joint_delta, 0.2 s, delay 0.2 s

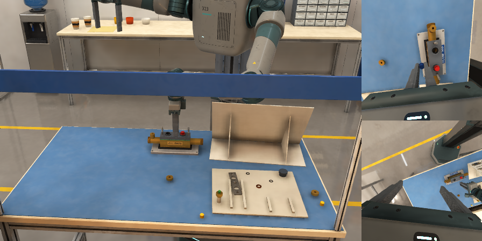R joints 112 80 -80 127 -67 112 -128, 384 -436 519, 0 0 -100, 0 100 0, 128. L joints 63 16 -94 108 -118 88 33, 454 -11 114, 0 0 -100, -87 -49 0, 16. Torso joints 930. Base. Camera 1619 788 889, -74 -49 -45, -55 83 0

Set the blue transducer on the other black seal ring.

R500498500501501500502500 L489421497470495516540497 B500500500
